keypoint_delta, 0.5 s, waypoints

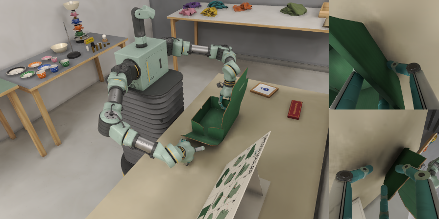R 64 831 831, 43 59 69, 32 -81 49, 59, tips 0 -37 147, 33 19 147, -33 19 146. L 291 853 1173, -5 99 -9, 53 10 84, 3, tips 0 15 144, 5 -5 142, -5 -5 142. Base. Camera 878, -5 58 82, 100 8 0

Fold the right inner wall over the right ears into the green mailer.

R515502523533437553507413511t500499500i500500500m500500500 L500500500506502510494499490t500479488i477516480m522514482 B500500500
